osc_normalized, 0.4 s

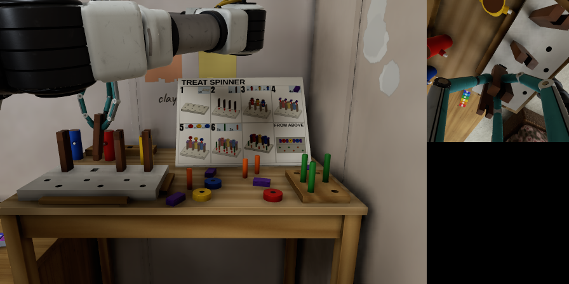R 434 -62 149, -8 15 -99, -99 -10 7, 17, tips 0 -18 200, 12 6 200, -12 6 201. Camera -298 -439 287, 97 9 -24, 9 -100 -1

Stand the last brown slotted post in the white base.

[-0.032, 0.003, -0.050, 0.017, 0.016, -0.025, 0.98, 0.000, 0.000, 0.000, 0.000, 0.000, 0.000, 0.000, 0.000, 0.000]
